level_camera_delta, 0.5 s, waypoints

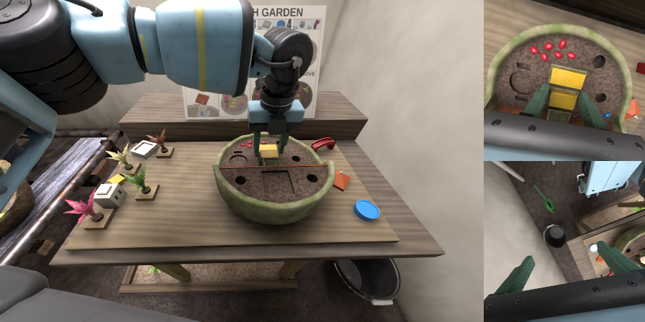R 394 7 -23, 0 100 0, -99 0 15, 110. L 69 279 312, 0 100 1, 100 0 4, 52. Base. Head 9 46. Camera 378, 0 72 69, 100 0 0

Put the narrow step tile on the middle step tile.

R500500500 L475475495499501500500 B500500500
